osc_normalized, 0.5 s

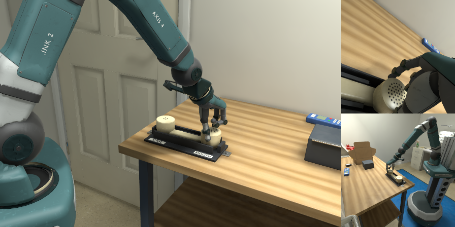R 566 129 60, 0 0 -100, 98 22 0, 27, tips -4 18 124, 33 73 126, 7 45 79. Base. Camera 106 -577 480, 39 83 -40, 91 -42 1

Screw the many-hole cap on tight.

[0.000, 0.000, 0.000, 0.000, 0.000, 0.000, 0.63, 0.062, 0.005, -0.019, -0.056, 0.011, 0.001, 0.000, 0.000, 0.000, 0.000, 0.000, 0.000]
